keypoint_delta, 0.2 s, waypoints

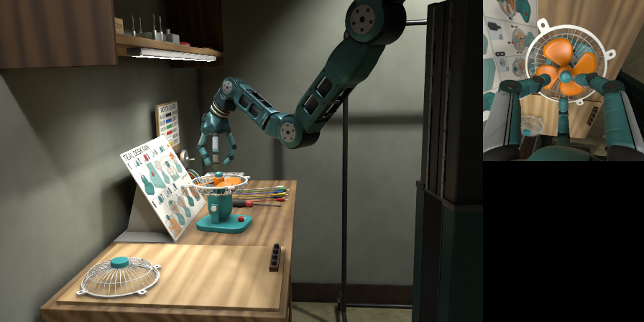R -87 285 1473, -2 100 2, 87 3 -50, 48, tips 0 -33 152, 28 16 153, -28 16 153. Base. Camera 495, -1 19 98, 100 3 0

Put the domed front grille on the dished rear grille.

R485496400421460529450510551t500493500i506504500m494503500 B500500500
